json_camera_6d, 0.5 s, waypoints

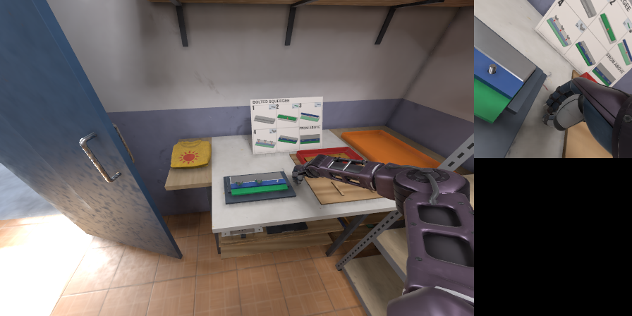R 276 106 732, 0 79 62, -2 -62 79, 15, tips 13 25 104, 20 53 105, 5 52 105, -9 34 56, -18 33 50. Base. Camera 550, 0 -78 -62
{"arm": {"position": [0.276, 0.106, 0.732], "rotation": [-1.000, 0.018, -0.016, -0.024, -0.619, 0.785], "gripper": 0.015, "thumb": [0.013, 0.025, 0.104], "index": [0.020, 0.053, 0.105], "middle": [0.005, 0.052, 0.105], "ring": [-0.009, 0.034, 0.056], "little": [-0.018, 0.033, 0.050]}, "base": [0.000, 0.000, 0.000]}

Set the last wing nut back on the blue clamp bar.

{"arm": {"position": [0.276, 0.106, 0.732], "rotation": [-1.000, 0.009, -0.003, -0.008, -0.621, 0.784], "gripper": 0.000, "thumb": [0.013, 0.027, 0.104], "index": [0.020, 0.044, 0.105], "middle": [0.005, 0.047, 0.105], "ring": [-0.009, 0.034, 0.056], "little": [-0.018, 0.033, 0.050]}, "base": [0.000, 0.000, 0.000]}
